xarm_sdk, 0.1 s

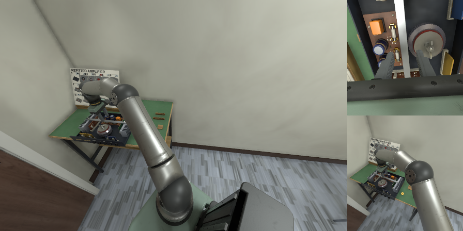R 700 -78 123, 0 0 -100, -48 88 0, 41. Camera -18 85 688, 43 -57 -70, -80 -60 0
arm.set_servo_cartesian([700.2, -78.0, 123.5, 179.9, 0.0, -151.4])
arm.set_gripper_position(318)

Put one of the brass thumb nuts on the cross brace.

arm.set_servo_cartesian([670.7, -86.5, 144.5, 179.9, 3.1, -155.4])
